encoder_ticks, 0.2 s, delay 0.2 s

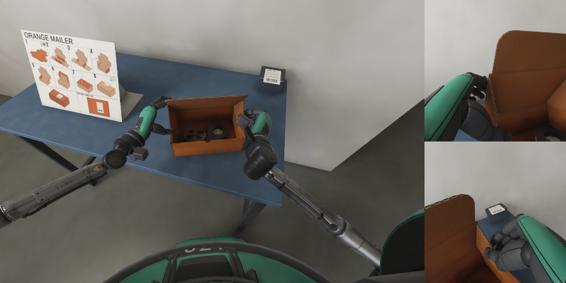R joints 2 31 -35 125 -41 -65 127, 492 -147 143, 79 34 -51, 51 -83 22, 0, tips 22 42 123, 22 57 126, 4 50 125, -11 47 120, -27 49 109. L joints 27 55 -58 109 -83 -19 165, 511 81 141, 49 -70 -52, -73 -1 -68, 79, tips 15 -1 125, 21 -95 126, 4 -95 126, -12 -94 121, -28 -90 109. Torso joints 303. Base. Head -5 50. Camera 105 -7 549, 59 -6 -81, -9 -100 1
2066,2402,1649,3465,1576,1305,3496,0,22,42,123,22,57,126,4,50,125,-11,47,120,-27,49,109,2361,2675,1389,3285,1107,1829,3927,79,15,-1,125,21,-95,126,4,-95,126,-12,-94,121,-28,-90,109,303,0,0,2048,1991,2618

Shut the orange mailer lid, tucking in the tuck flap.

2067,2404,1651,3463,1583,1310,3496,0,22,41,123,21,59,126,3,51,125,-11,49,120,-27,51,109,2360,2674,1390,3286,1118,1827,3915,73,15,-5,125,21,-98,126,4,-90,125,-12,-86,121,-28,-80,109,303,0,0,2048,1992,2618
